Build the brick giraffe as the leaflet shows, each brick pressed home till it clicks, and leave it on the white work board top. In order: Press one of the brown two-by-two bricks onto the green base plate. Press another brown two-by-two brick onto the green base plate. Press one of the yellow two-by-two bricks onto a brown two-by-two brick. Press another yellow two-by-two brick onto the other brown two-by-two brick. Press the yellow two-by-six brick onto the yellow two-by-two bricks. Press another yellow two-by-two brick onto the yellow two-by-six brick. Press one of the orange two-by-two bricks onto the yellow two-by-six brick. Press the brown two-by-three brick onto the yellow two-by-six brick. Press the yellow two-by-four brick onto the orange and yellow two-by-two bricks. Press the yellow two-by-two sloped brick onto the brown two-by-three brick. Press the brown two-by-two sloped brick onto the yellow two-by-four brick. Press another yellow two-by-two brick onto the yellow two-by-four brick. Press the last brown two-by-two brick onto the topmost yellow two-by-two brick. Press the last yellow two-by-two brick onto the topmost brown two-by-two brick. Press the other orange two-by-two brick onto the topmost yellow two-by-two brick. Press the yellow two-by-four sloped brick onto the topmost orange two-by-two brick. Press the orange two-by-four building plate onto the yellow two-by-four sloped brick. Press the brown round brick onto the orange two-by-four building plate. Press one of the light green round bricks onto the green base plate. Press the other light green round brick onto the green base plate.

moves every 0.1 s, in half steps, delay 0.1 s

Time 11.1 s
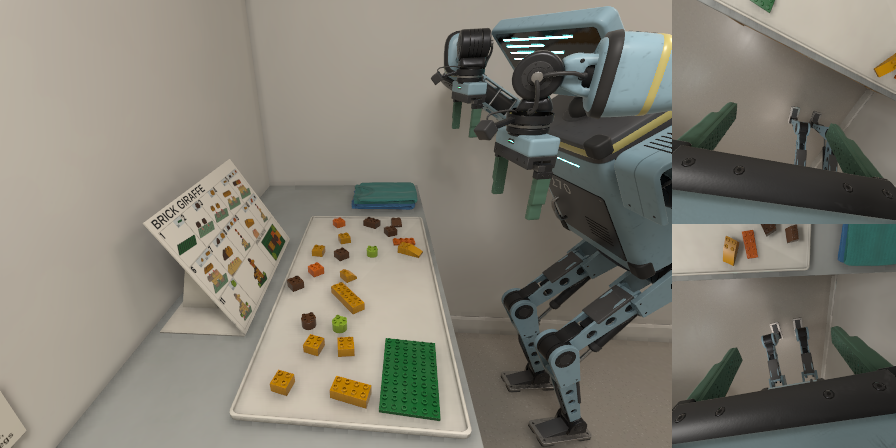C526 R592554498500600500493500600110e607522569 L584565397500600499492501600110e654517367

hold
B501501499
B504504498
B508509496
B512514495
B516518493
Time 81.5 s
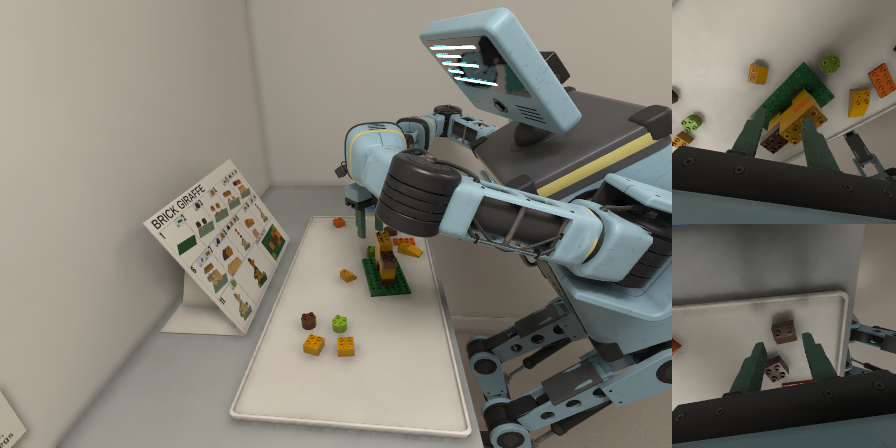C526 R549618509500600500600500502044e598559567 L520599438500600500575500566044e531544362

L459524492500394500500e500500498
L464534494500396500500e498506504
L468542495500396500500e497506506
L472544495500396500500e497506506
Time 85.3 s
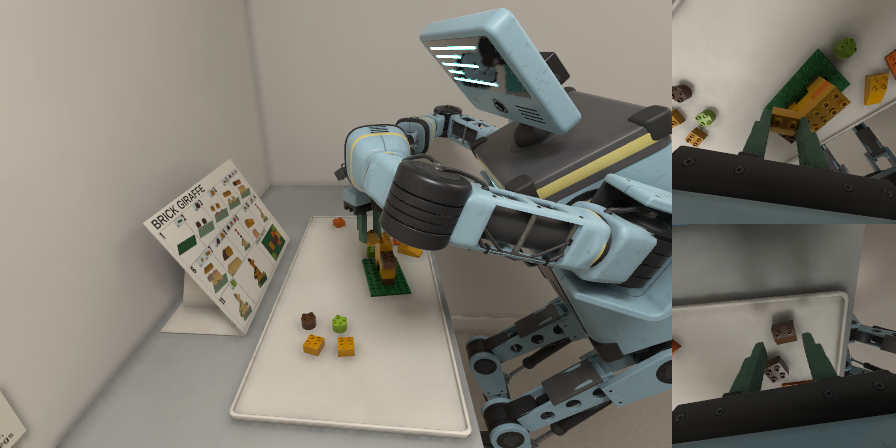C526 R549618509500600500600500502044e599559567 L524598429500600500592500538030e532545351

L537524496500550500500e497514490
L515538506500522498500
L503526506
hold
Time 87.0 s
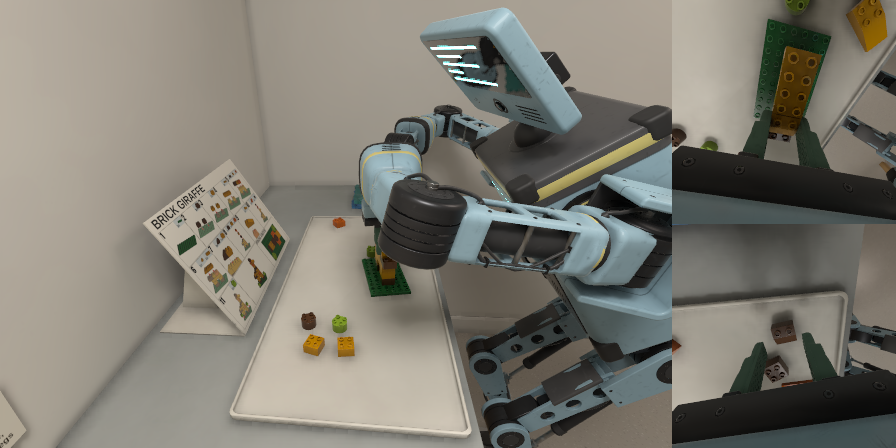C526 R549618509500600500600500502044e598559567 L530607429500600500600500507031e531550352

hold
hold
R498524500500498500500 L500510500
R500546500 L500502500
R500546500
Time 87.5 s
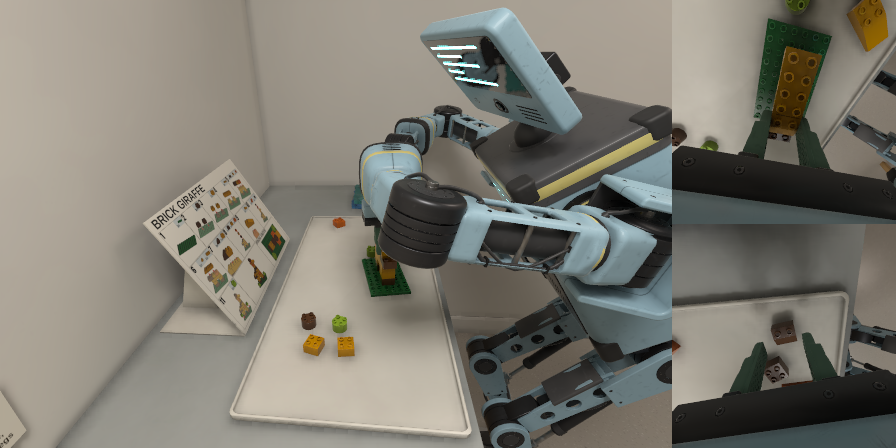C526 R549620509500600500600500503044e598560567 L530607429500600500600500507030e531550352

R500534500 L500500500
R500518500
hold
hold
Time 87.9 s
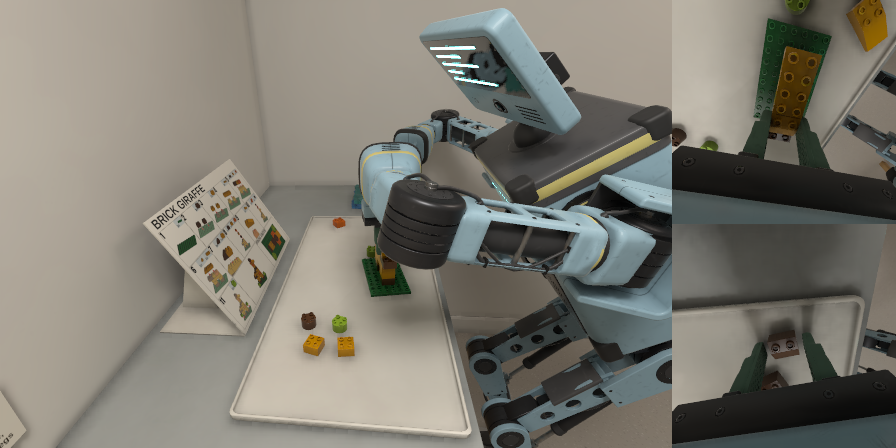C526 R549628509500600500600500503044e597562567 L530607429500600500600500507030e531550352

R500500500500500500476 L500502500500500500511
hold
hold
hold
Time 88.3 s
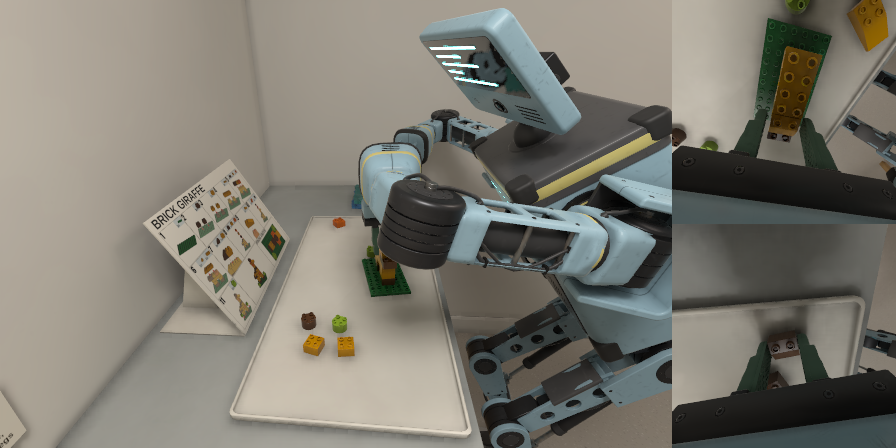C526 R549628509500600500600500503031e598562567 L530607429500600500600500507041e530551352

hold
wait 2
R500472498 L498474496
R497442488 L492452485
R487428450500498500500e458460477 L472464445500502500500e514486445
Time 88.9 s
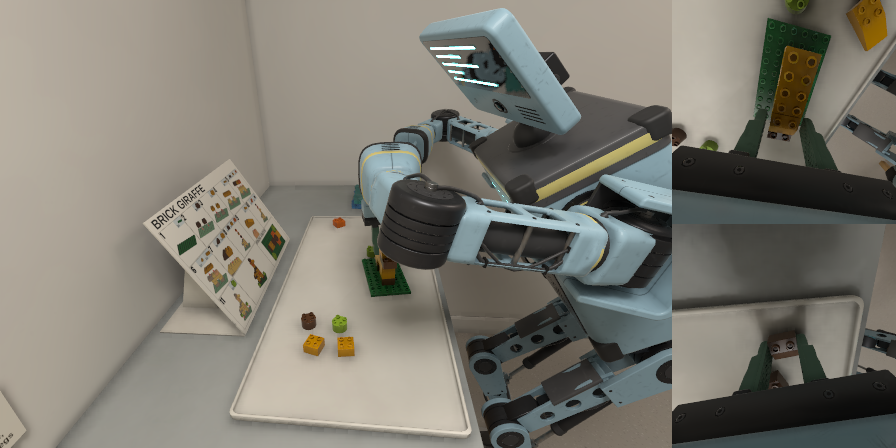C526 R549624509500600500600500503030e597561567 L530603428500600500600500507041e531548350

R476430409e418446455 L452494402500502500503e520506408
R467436380500498500500e397442433 L441516379500502500500e525520396
R466444370498498500500e394444418 L439530379e533528397
R466448370e401448407 L442536381500502500500e536532405
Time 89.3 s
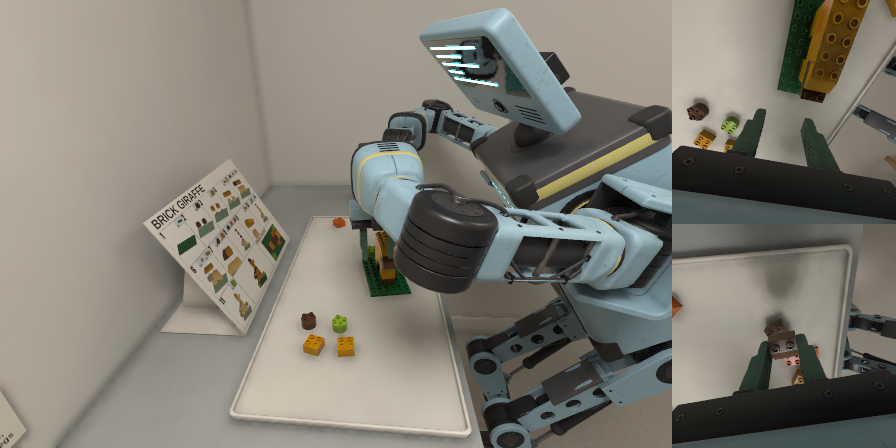C526 R544609488500600501600500505030e577548553 L520602407500600500600500506044e537552329

R466450372498498500500e412454398 L442536383e538532414
R466452370e423458391 L442538383500502502500e538532424
R466454370498498502500e434464386 L445540392e539528440
R468466370498498502500e442474383 L464542428
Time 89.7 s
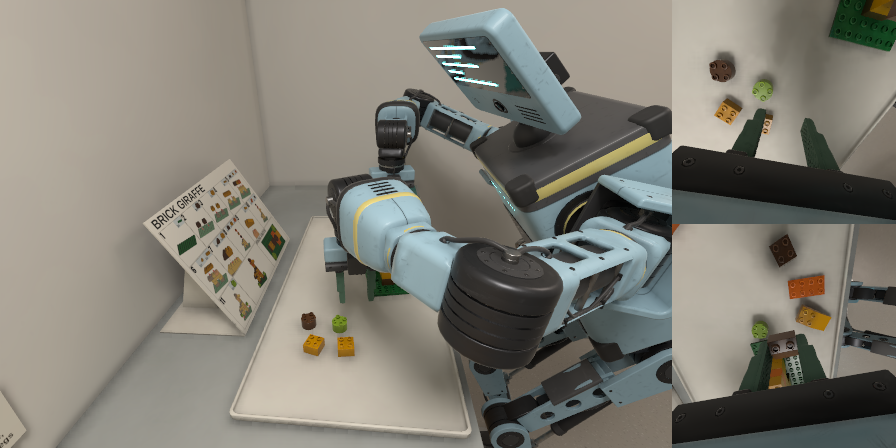C526 R537600464501600501600499506030e563541536 L509610385500600501600500504044e544557316

R469484378498498500500e450488384 L484544466
R479514419 L495528489
R490536463 L498510498
R497530492498498502500
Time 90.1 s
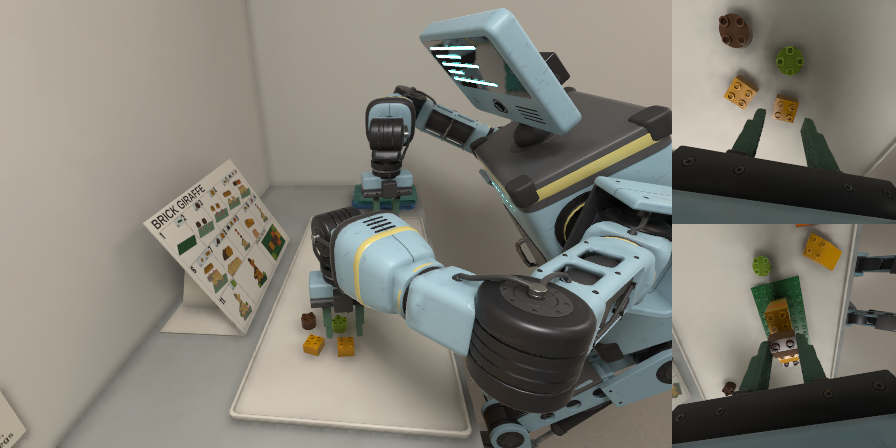C526 R531596440501600501600499507030e552538513 L504618374500600501600500504044e547562311

R500512500
hold
hold
R498502500
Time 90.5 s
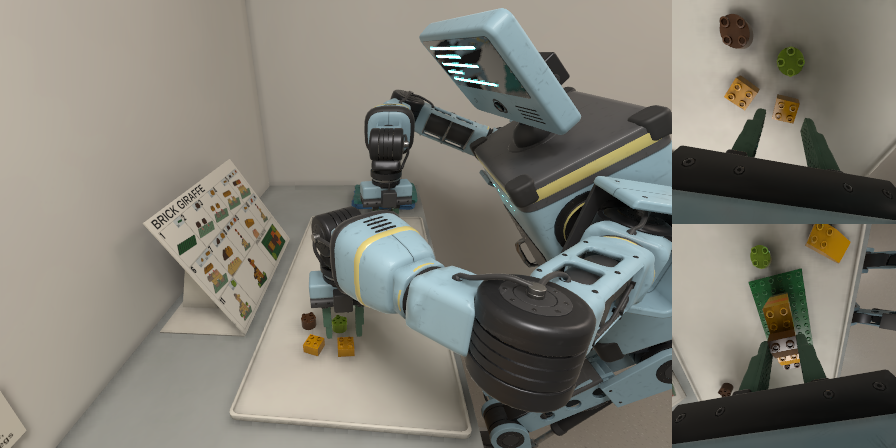C526 R531600438500600500600500508030e551540512 L504618375500600500600500504044e547562311

R498504498
R500508498
R500512500
R500520500
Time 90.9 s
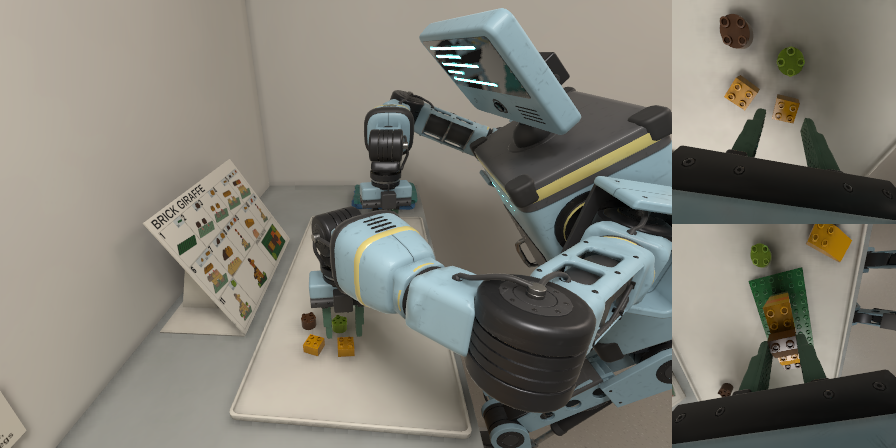C526 R531601438500600500600500507030e551540512 L504618375500600500600500504044e547561311

R500530500
R500532500
hold
hold
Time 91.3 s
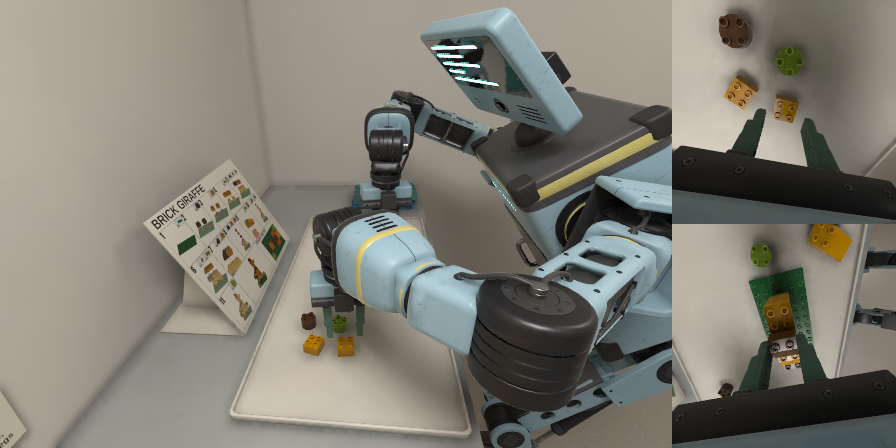C526 R531601438500600500600500507031e551540512 L504618375499600500600500504044e547561311

R500516500
R500502500
R502498500
hold
R502502500
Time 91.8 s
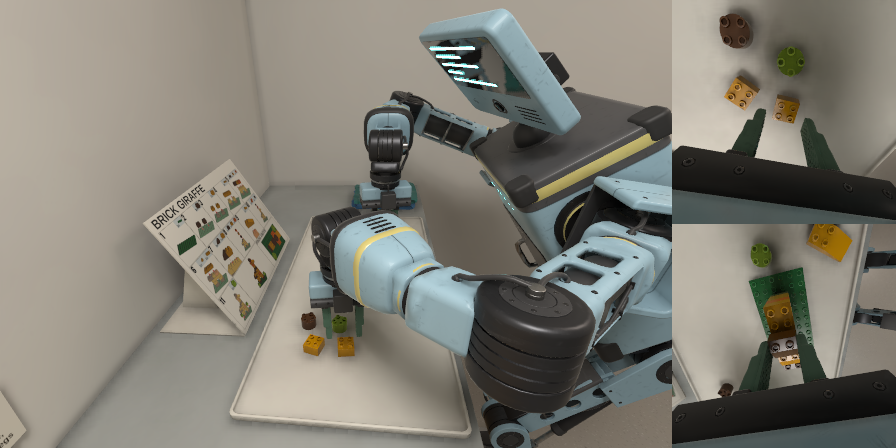C526 R531601438500600500600500508031e551540512 L504618375500600500600500504044e547562311

R500508500
R500516500
R500524500
R500524500
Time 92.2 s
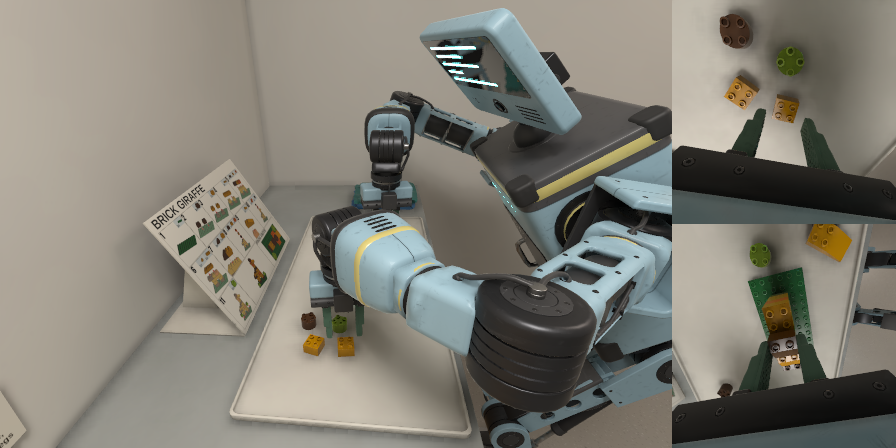C526 R531602438500600499600501507031e551541512 L504618375500600500600500504044e547561311

hold
hold
R500510500 L500524502500502500500
R500504500 L502546504500504500500
